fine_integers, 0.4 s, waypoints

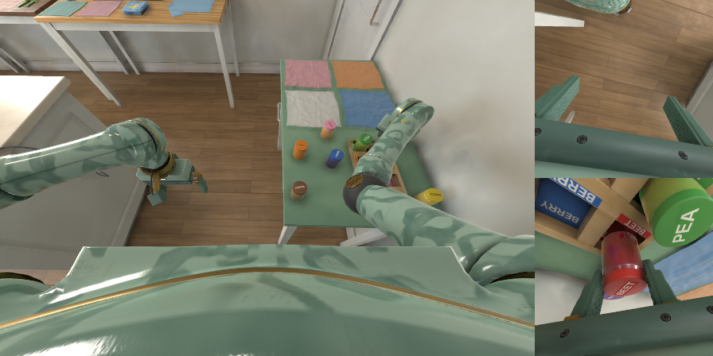R 565 -463 903, 38 -33 -86, 65 76 -1, 48. L 321 242 964, 0 0 -100, -1 100 0, 110. Base. Head 0 62. Camera 106 0 1434, 47 0 -88, 0 -100 0
56511,-46339,90288,9102,24768,-2540,4840,32148,24204,96397,108,-31391,-57,11000,0,0,0,-5,10806

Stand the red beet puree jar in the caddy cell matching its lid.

56586,-46320,88967,9284,24704,-2561,3843,32141,24206,96396,-5,-31414,10,11000,40,0,0,106,10743
